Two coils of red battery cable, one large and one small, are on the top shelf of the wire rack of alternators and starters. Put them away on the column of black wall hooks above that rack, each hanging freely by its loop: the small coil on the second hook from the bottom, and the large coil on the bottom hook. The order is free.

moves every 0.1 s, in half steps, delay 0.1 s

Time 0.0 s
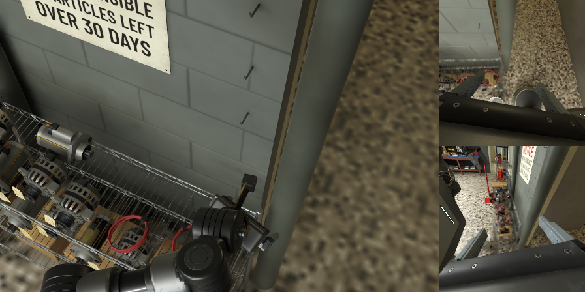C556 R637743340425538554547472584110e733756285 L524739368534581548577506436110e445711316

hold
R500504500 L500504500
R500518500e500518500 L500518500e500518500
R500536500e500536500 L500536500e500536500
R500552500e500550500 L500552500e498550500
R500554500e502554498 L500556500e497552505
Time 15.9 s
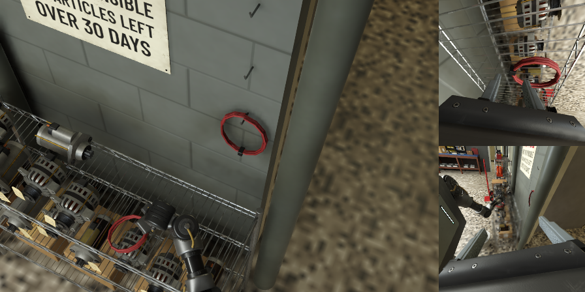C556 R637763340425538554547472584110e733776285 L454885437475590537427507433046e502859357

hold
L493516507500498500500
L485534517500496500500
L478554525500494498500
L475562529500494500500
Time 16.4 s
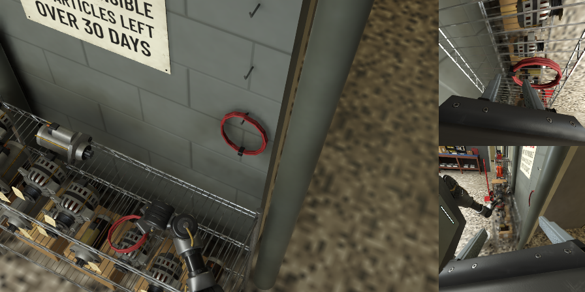C556 R637763340425538554547472584110e733776285 L453886437475590536427507432046e504858359

L479562526500496500500
L486554521
L490536514500498500500
L494522509
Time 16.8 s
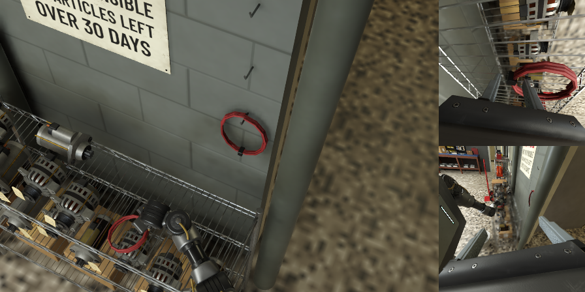C556 R637763340425538554547472584110e733776285 L448899443474590535430508429046e509855366

L497510505
hold
hold
L500500500500500500460
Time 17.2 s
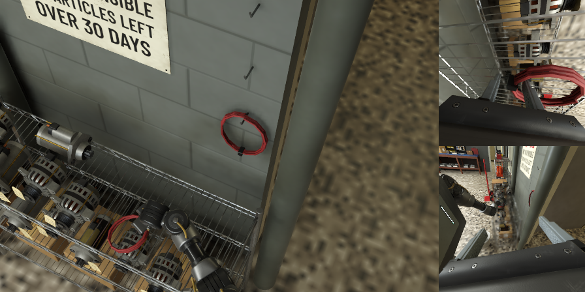C556 R637763340425538554547472584110e733776285 L447902444474590535430508429046e510854367

L500500500500500500460
L500500500500500500460
hold
L500500500500500500468
hold
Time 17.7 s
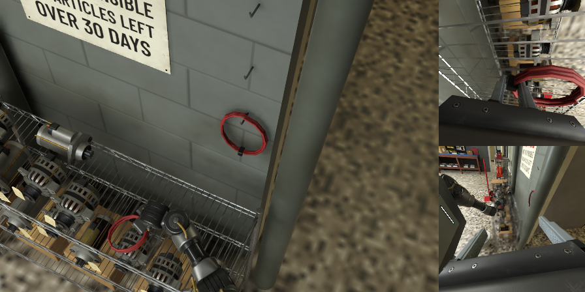C556 R637763340425538554547472584110e733776285 L447902444474590535430507429020e510854367

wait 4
L500494500
L500488500
L500476500
L502462500500500502500
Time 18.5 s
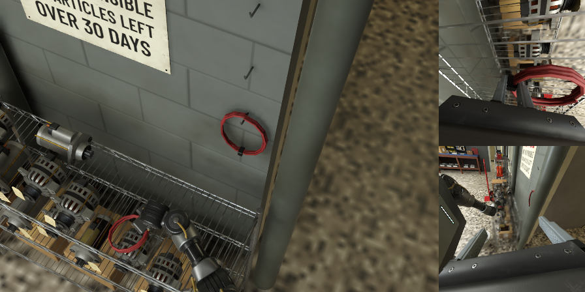C556 R636763340425538554547472584110e733776285 L448901444474590535430508429020e510854367

L505448503501504504500
L509438506503508507500
L517426513507514515500
L525418516512522522500
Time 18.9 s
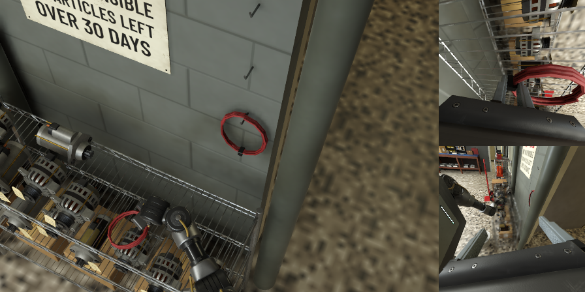C556 R636763340425538554547472584110e733776285 L448893445473589537428507431020e508854366

L530414521516532530500
L535414524519538535500
L540416527522542541500
L542416529524544542500
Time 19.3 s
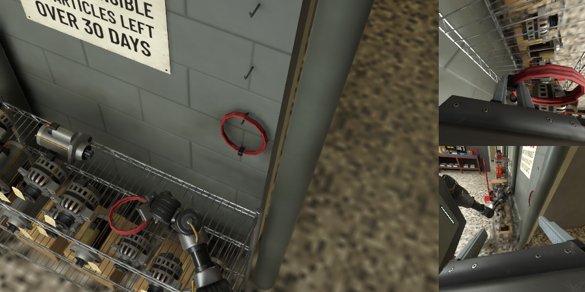C556 R636763340425538554547472584110e733776285 L453879448468582548418501443020e509858361

L544418528524544542500
L548416529524544542500
L552418527522544543500
L552420527524542542500
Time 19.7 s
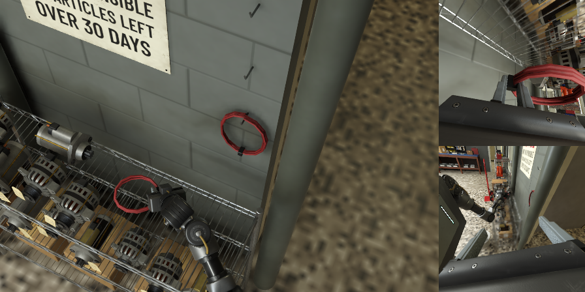C556 R636763340425538554547472584110e733776285 L461864454465563569407484468020e521862358

L554418528524544542500
L554420528524544542500
L556420526522544543500
L557420524524544540500
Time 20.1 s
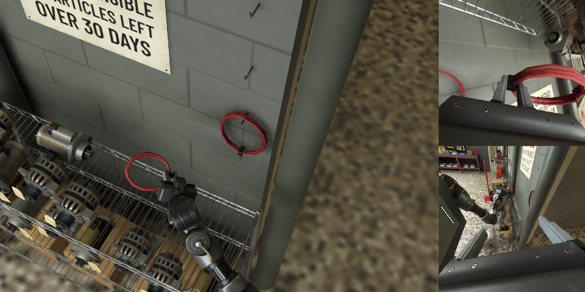C556 R637763340425538554547472584110e733776285 L472846460475540588410458493020e531861360

L557420524524544540500
L559420523524546540500e454486523
L559424523522546543500e439484522
L559424523522546541500e431480523
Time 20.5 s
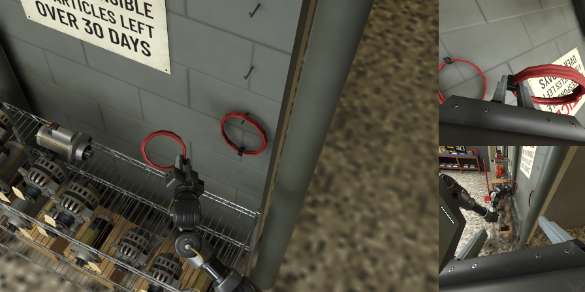C556 R637763340425538554547472584110e733776285 L482833464491523597423437507020e527858363

L559424521522544541500e427474524
L559422521524546540500e422468527
L559424519524546542500e406466522
L559424521524546542500e391458517
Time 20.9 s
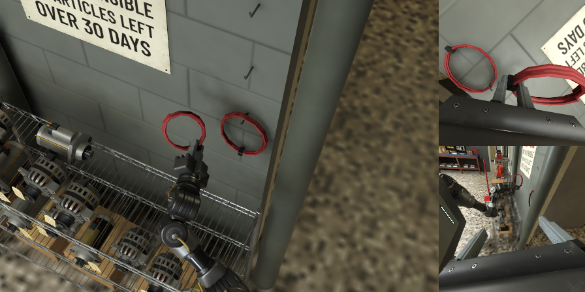C556 R636763340425538554547472584110e733776285 L495817469519508598450415517020e514854368

L559428521522544541500e389446517
L557428522524544540500e390430521
L555434522524544540500e395418526
L551442523524544540500e408406532
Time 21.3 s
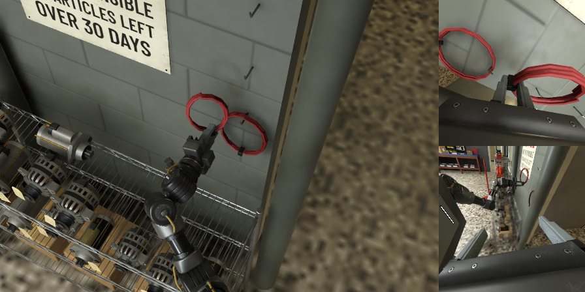C556 R636763340425538554547472584110e733776285 L507803473546503589481403513020e494844372

L543454524522542539500
L537462523521540537500e445394541
L526474521518534531500e453402533
L518484519513526526500e460412524
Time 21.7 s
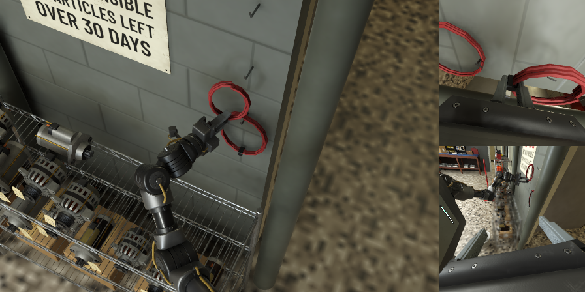C556 R636763340425538554547472584110e733776285 L517794477569506572509400499020e480825379

L509490517510518519500e472430515
L502494512506510511500e483454509
Le493478503
L498498502
